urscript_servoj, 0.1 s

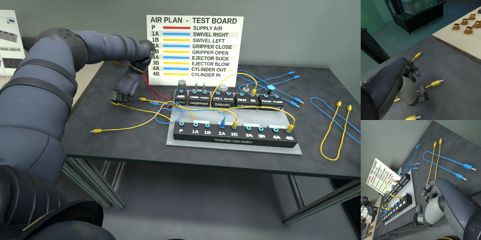R joints 39 55 -30 59 131 -73 18, 581 -363 103, -14 98 -13, 91 8 -40, 13, tips 17 27 107, 18 67 107, 6 43 75, -10 40 66, -21 39 59. L joints 97 39 -134 52 -71 105 19, 506 495 38, -4 38 -93, 99 10 0, 13, tips 18 -27 106, 17 -67 107, 6 -43 74, -10 -40 66, -21 -39 60. Torso joints 681. Base. Head 26 49. Camera 121 34 528, 59 29 -75, 44 -90 0
servoj([0.6799, 0.9675, -0.5280, 1.0228, 2.2777, -1.2780, 0.3190]) # right
rq_move(221) # right
set_thumb([0.017, 0.027, 0.107]) # right
set_index([0.018, 0.067, 0.107]) # right
set_middle([0.006, 0.043, 0.075]) # right
set_ring([-0.010, 0.040, 0.066]) # right
set_little([-0.021, 0.039, 0.059]) # right
servoj([1.6968, 0.6797, -2.3321, 0.9158, -1.2368, 1.8343, 0.3243]) # left
rq_move(221) # left
set_thumb([0.018, -0.027, 0.106]) # left
set_index([0.017, -0.067, 0.107]) # left
set_middle([0.006, -0.043, 0.074]) # left
set_ring([-0.010, -0.040, 0.066]) # left
set_little([-0.021, -0.039, 0.060]) # left
set_torso([0.681])
set_base([0.000, 0.000, 0.0000])
set_head([0.4519, 0.8516])

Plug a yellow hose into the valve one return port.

set_little([-0.021, 0.039, 0.060]) # right
servoj([1.6848, 0.6786, -2.3291, 0.9104, -1.2360, 1.8224, 0.3263]) # left
rq_move(220) # left
set_little([-0.021, -0.039, 0.059]) # left
set_base([0.000, 0.000, -0.0003])
